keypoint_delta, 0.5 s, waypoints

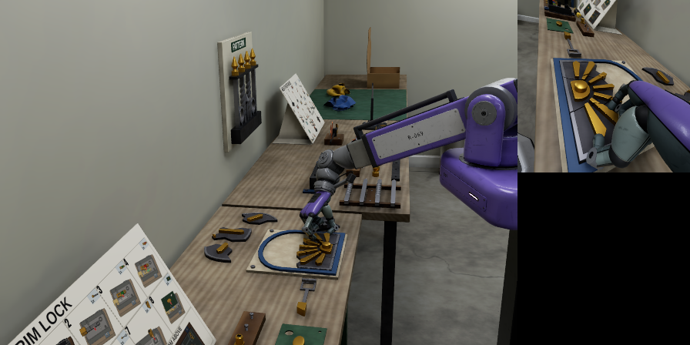R 158 699 1477, 22 93 -29, -82 1 -57, 21, tips 16 20 107, 16 80 105, 7 33 70, -8 29 65, -17 31 57. Base. Camera 716, -1 32 95, 100 4 0

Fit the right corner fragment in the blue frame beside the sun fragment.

R500501499507499504498500497t500496502i499503504m500499500r500500500l501500501 B500500500
